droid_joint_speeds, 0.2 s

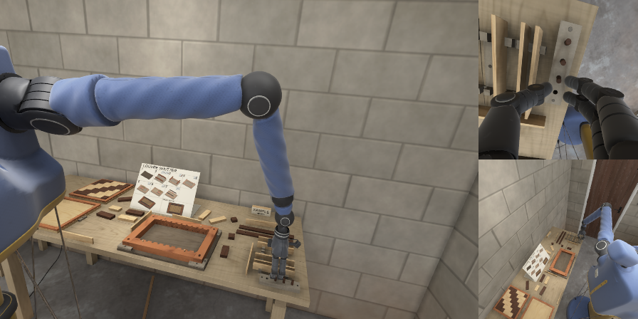R joints 50 109 -115 88 -27 14 -94, 81 -981 70, -1 0 -100, -98 21 1, 19, tips 0 -22 177, 15 20 178, -15 20 178. Torso joints 919. Base. Camera -637 -641 790, 94 -18 -29, -16 -98 9

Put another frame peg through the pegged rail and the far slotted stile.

[0.00, -0.04, -0.04, -0.02, 0.04, -0.01, 0.03, 0.88, 0.000, 0.000, 0.000, 0.000, 0.000, 0.000, 0.000, 0.000, 0.000, 0.000, 0.000, 0.000, 0.00]
